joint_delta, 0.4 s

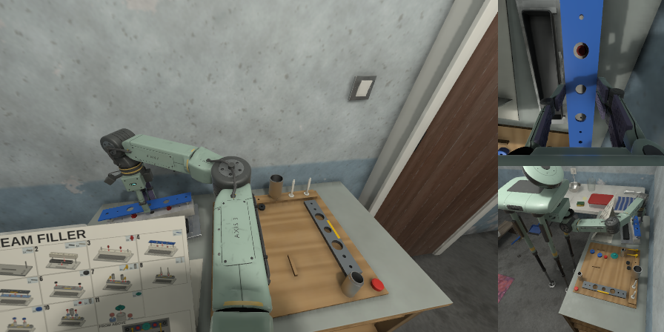R joints 9 100 -87 75 -81 96 -33, 756 293 890, 0 0 -100, 99 17 0, 51. Torso joints 612. Base. Head -9 34. Camera 244 -13 1361, 82 -12 -55, -15 -99 0

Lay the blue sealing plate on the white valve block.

R501493494505495492502498 B500500500
